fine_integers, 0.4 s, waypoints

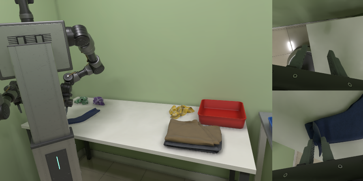R 303 -84 74, 8 24 -97, -30 -92 -26, 18. L 427 180 132, 21 0 -98, 34 -94 8, 50. Base. Camera -1159 -72 636, 88 -38 -30, -42 -91 -8
30336,-8372,7436,-28491,4596,-593,1794,42663,17965,13203,30368,5383,3193,5011,0,0,0

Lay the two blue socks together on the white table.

30738,-7471,7213,-30486,4932,-41,1794,42650,18021,13186,30361,5381,3183,5011,5,-1,-5
